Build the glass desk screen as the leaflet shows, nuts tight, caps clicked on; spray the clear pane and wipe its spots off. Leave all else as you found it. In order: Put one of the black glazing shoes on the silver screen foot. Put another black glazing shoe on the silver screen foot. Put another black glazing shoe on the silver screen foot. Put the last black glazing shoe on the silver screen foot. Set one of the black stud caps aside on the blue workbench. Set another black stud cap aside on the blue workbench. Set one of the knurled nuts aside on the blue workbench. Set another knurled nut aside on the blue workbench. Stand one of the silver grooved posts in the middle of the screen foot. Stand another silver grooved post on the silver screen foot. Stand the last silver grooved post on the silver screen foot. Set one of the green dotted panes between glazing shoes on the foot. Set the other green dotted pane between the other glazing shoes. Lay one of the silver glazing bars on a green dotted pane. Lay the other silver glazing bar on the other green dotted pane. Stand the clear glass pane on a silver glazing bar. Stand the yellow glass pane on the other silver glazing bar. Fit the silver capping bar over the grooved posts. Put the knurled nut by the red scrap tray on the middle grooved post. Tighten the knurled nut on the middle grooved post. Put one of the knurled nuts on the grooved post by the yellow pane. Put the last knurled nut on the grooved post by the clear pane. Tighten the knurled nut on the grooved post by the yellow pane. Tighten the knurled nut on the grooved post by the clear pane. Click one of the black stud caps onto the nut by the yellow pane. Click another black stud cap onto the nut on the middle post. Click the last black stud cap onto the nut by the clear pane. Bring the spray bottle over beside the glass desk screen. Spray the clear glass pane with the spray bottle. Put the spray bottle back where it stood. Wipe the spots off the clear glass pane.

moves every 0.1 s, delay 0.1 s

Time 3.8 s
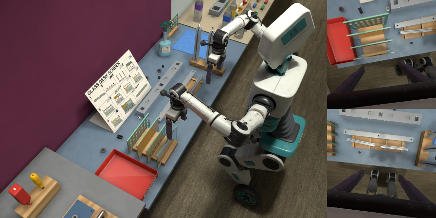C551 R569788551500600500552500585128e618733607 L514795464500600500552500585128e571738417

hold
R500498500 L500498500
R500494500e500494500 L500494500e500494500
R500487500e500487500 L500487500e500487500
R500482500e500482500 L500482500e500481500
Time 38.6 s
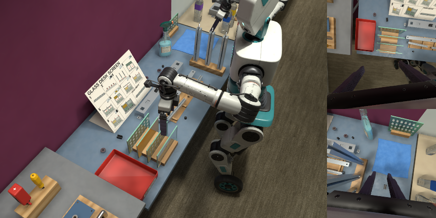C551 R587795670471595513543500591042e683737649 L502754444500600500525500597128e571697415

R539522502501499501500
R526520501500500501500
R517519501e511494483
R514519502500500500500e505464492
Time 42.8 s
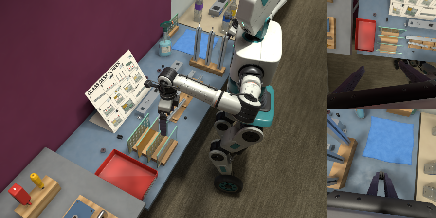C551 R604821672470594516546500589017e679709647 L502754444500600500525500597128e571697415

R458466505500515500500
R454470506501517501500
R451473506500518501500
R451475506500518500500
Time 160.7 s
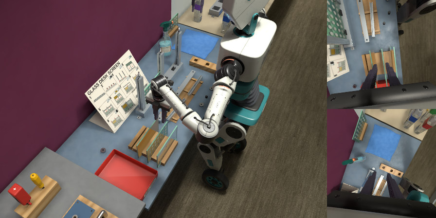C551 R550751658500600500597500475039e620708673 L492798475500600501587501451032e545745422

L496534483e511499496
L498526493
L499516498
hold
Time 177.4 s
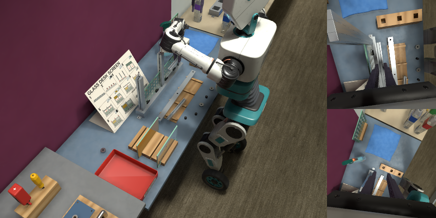C551 R550751658500600500597500475039e620708673 L518803604500600500587500451018e506714533

L493495503
hold
hold
hold
L499499500
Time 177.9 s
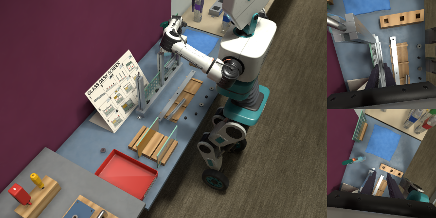C551 R550751658500600500597500475039e620708673 L516801605500600500587500451018e507714533

L498499501
L496499503
L496500503
L496500503
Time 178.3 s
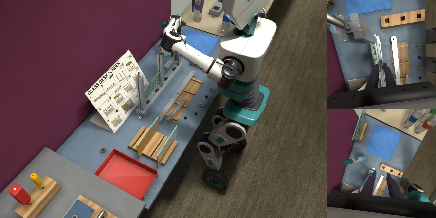C551 R550751658500600500597500475039e620708673 L514801606500600500587500451018e507715534

L496500502
L495500502
L495500503
L495499503
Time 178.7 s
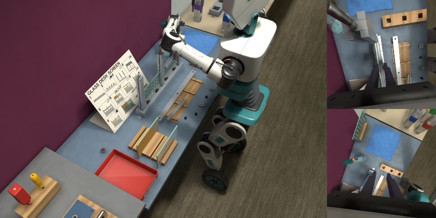C551 R550751658500600500597500475039e620708673 L513801607500600500587500451018e507715534

L496499503
L496500503
L495500502
L495500502
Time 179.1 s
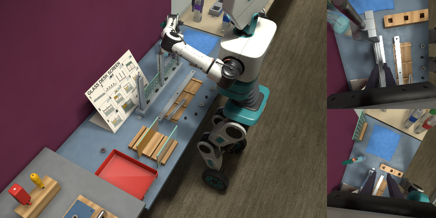C551 R550751658500600500597500475039e620708673 L511801609500600500587500451018e507716535

L496501502500499500500
L497502502
L499504501
L499505500
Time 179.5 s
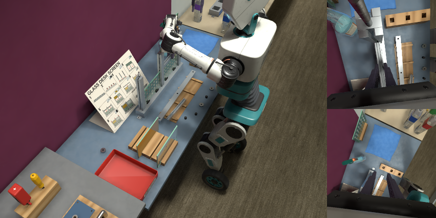C551 R550751658500600500597500475039e620708673 L509802609500600500587500452018e507718536

L500505500
L500504500
L500504500e501499502
L500504500
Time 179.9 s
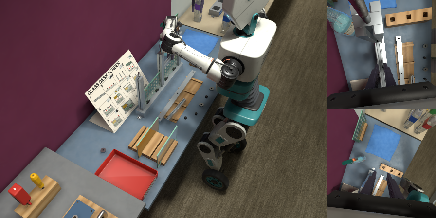C551 R550751658500600500597500475039e620708673 L509805609500600500587500451018e507719537

L500503500
L500503500
hold
hold
L500500500
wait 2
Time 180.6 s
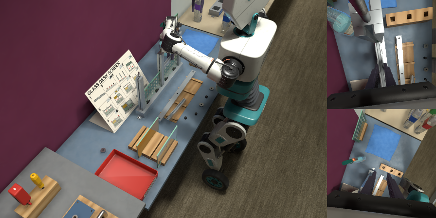C551 R550751658500600500597500475039e620708673 L509805610500600500587500451018e508718537

hold
hold
hold
L500500500500500500512
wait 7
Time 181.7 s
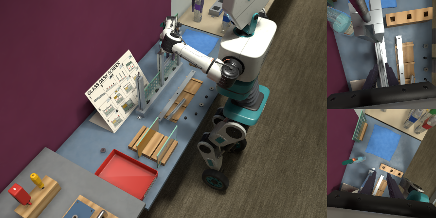C551 R550751658500600500597500475039e620708673 L509805610500600500587500451030e508718537

L500498500
L500494500
L500487500
L500479499
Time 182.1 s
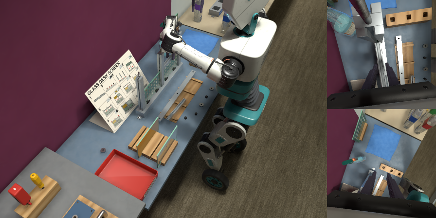C551 R550751658500600500597500475039e620708673 L509802610500600500587500451030e508717536

L501479499
L500484500
L500491500
hold
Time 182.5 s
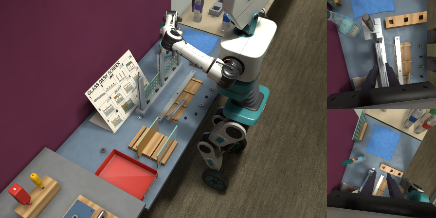C551 R550751658500600500597500475039e620708673 L509795609500600500587500451030e508714535

hold
L500500500
hold
B495500500
B483500500
B468500500
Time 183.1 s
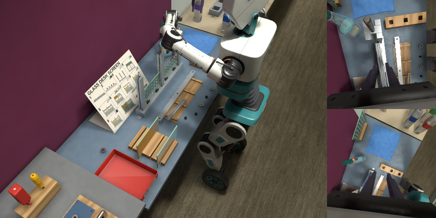C551 R551751657500600499597500475039e622708671 L510795609500600500587500451030e510714534

B459500500
B461500500
B473500500
hold
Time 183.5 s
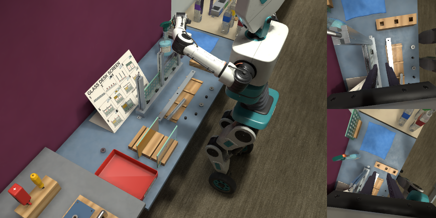C551 R566751649500600500597500475039e636708664 L525794601500600500587500451030e524714526

hold
hold
hold
hold
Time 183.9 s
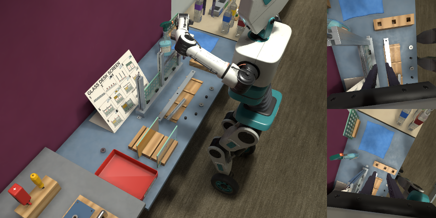C551 R566751649500600500597500475039e636708664 L525795600500600500587500452030e524714526

hold
hold
L500502495500500500510
L499504487
